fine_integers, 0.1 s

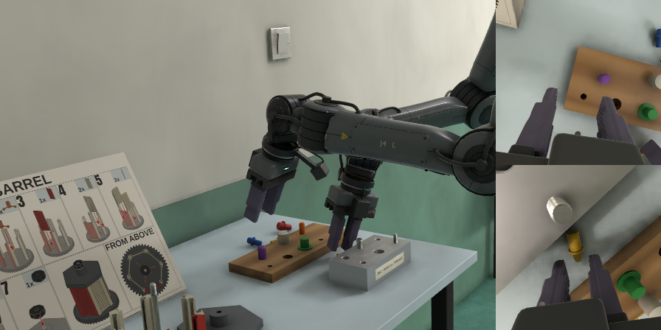R 438 -102 31, 29 4 -96, 80 54 26, 24. L 575 18 143, 37 -16 -92, -39 -92 0, 44. Base. Camera 289 1142 490, 26 -94 -21, -97 -25 -7
43811,-10206,3107,13757,25484,2587,2373,57524,1755,14308,29352,-6000,6145,4409,0,0,0

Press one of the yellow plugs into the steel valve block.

44138,-10135,1921,13743,25465,2611,2038,57538,1743,14313,29354,-6003,6135,4409,9,-1,-3
